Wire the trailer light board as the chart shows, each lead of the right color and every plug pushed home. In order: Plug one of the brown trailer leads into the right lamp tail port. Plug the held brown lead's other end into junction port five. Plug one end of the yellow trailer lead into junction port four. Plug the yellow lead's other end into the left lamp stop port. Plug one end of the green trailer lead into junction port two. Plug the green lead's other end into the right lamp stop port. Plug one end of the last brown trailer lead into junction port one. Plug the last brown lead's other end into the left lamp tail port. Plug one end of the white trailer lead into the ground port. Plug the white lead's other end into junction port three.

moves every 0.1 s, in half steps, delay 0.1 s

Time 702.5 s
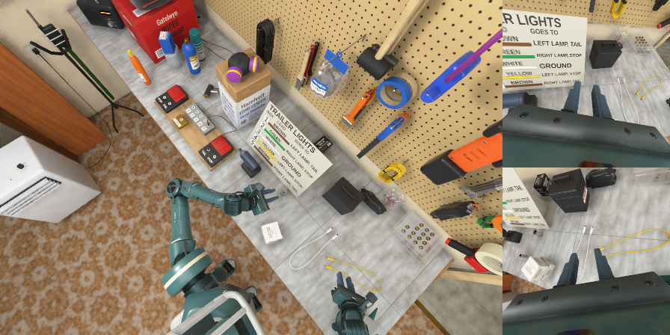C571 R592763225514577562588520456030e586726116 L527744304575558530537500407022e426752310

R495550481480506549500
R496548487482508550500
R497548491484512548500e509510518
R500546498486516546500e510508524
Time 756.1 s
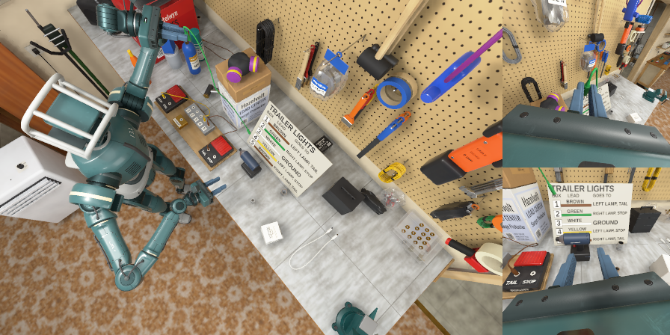C571 R469771324577532556564475427040e391744227 L454646404596526495492510401011e407689457

R478562523500494502500e479592517 L531528387506516501500
R476560520501494504500e475576516 L530532393504512499500
R475556514503496507500e475560514 L529536399503508496500
R477550506503498509500e476542508 L530540406503506496500
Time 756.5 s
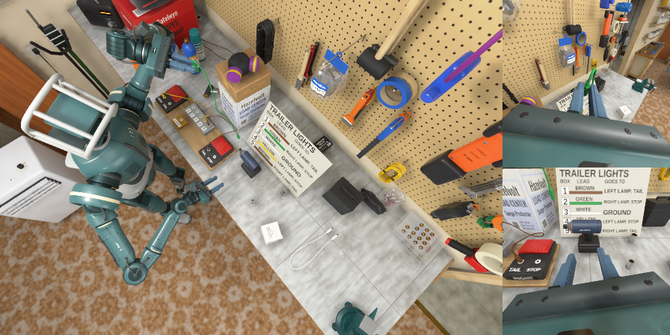C571 R464784330573533560568477430040e387764231 L460653379595528486482514403011e414685447

R479542503500500510500e479532507 L527544411503504496500
R482534497500502510500e479524505 L525548419
R483526493502502512500e482516501 L522554425498502500500
R486522488502504514500e484508497 L517558432
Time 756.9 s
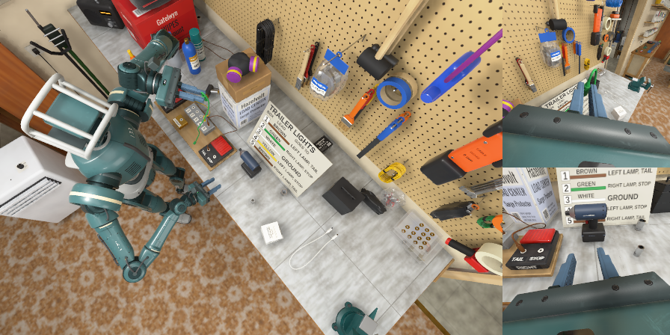C571 R459792330571538560569483430040e382772232 L466663360595526485480515403011e420684436

R490516486500506514500e490502496 L514562441495502503500
R492510487500506514500e494498497 L511566447495502505500
R494506487500506514500 L507570455493502507500
R496506487500506514500 L505568460492500509500
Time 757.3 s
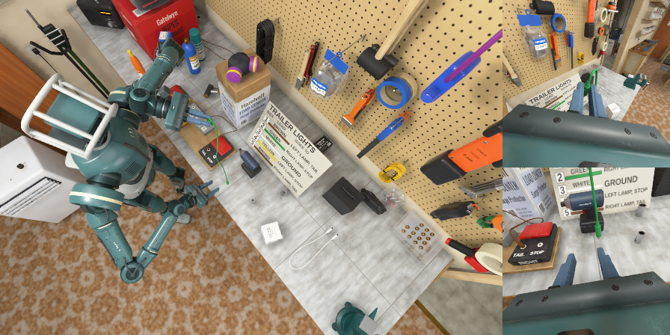C571 R457795327568545557567491427040e379773231 L469677348595528483479511403011e426686428

R498504488500506514500 L501568468492500511500
R498500489500506512500 L500566474492502511500
R499500492500506510500 L499560480492502511500
R501500494501504508500 L498552486494500509500
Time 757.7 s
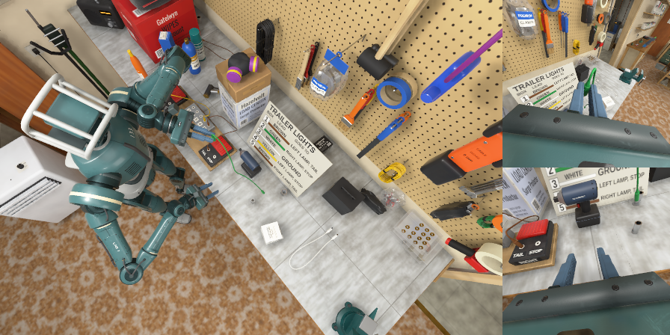C571 R457796324566552554565497424040e380771231 L470692341592534480478504403011e431691424

R501500496501504506500 L497544491497500508500
R500502498499502504500 L497534493
R500500500500500502500 L498518498498500502500
R500500500 L500506500
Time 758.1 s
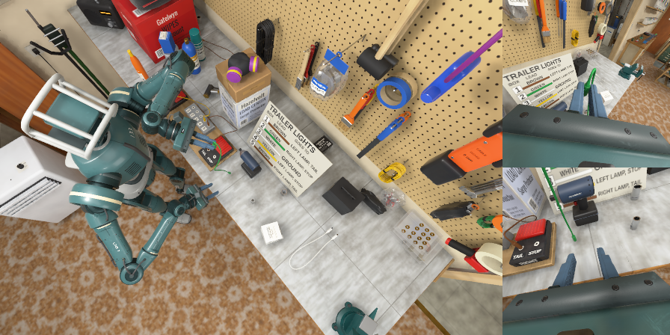C571 R457796323565555553563500422040e381770231 L469700339591537480478500402011e434694422

hold
hold
hold
hold
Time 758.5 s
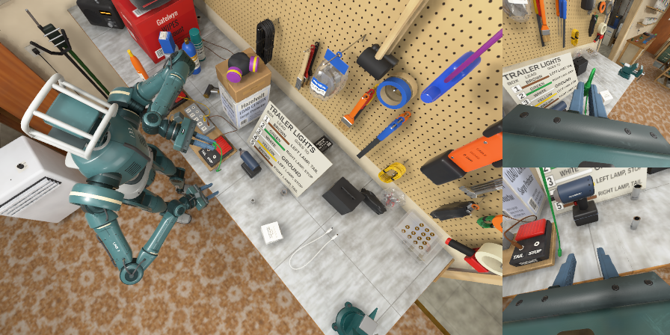C571 R457796323565554553563500422040e381770231 L469701339590537479478500402011e434695422

L500500500
hold
R500498502
hold
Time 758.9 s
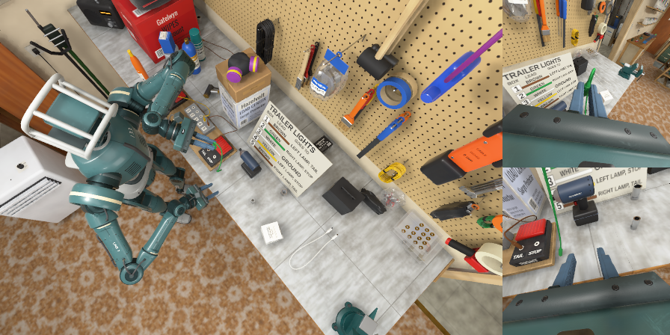C571 R457796323565554553563500422040e381770231 L469701339590537479478500402011e434695422

hold
hold
hold
hold
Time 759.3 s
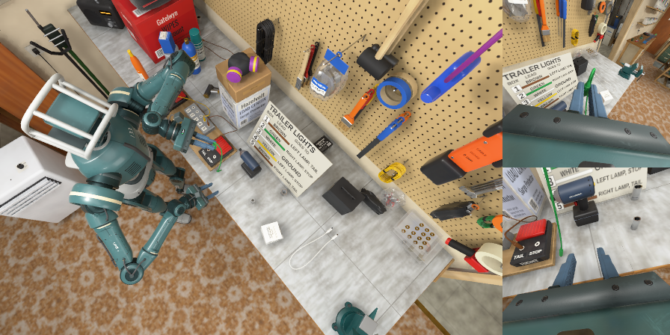C571 R457796324565554553563500422040e381770231 L469701339590537479478500402011e434695422

R497506506502500500500 L507500493
R491514515504500499500 L514498486
R488518524505498497500 L522496479
R483518530503496496500 L524496476
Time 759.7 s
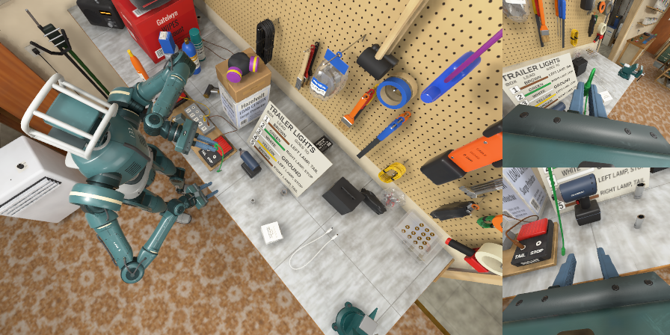C571 R455798326565553554563501422040e380772231 L472700337590537480478500402011e435695421

R481516527500496500500 L524496476
R480512523498496502500 L522496479
R483508515495496503500 L516496486
R488506510495496503500 L510498489
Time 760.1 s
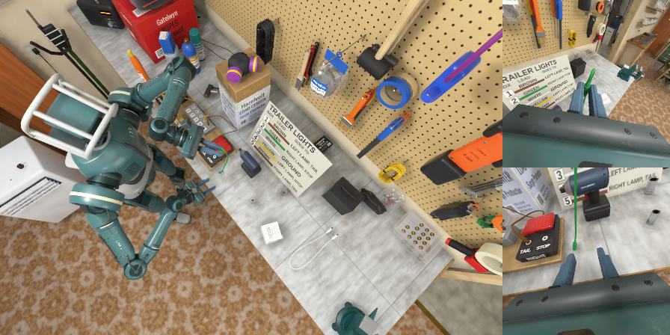C571 R451801331564553556566500425040e380777234 L477700332590538480478500402011e436695416

R495504505 Le497494495
hold
hold
hold
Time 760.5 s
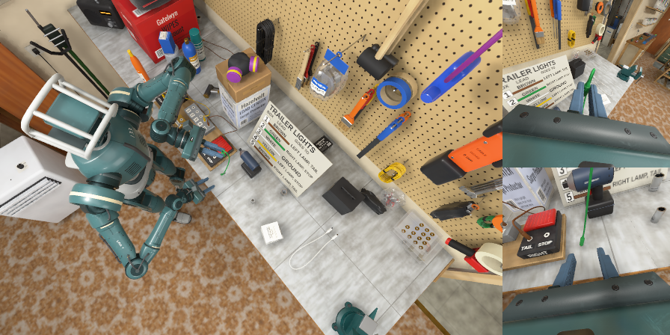C571 R450801332563555556567500425040e381777235 L477699331590537479478500402011e436695415

hold
hold
hold
hold
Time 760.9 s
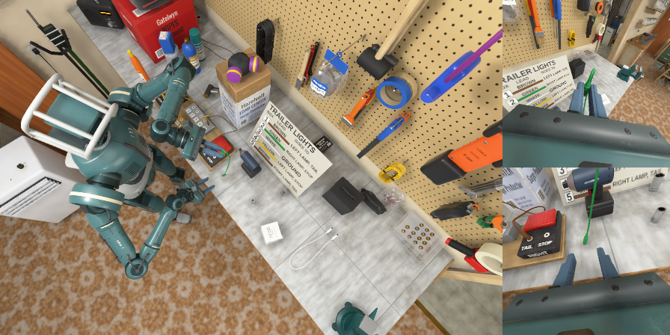C571 R450801332562555556567500425040e381777235 L477699331590538479478500402011e435695415

hold
hold
hold
hold
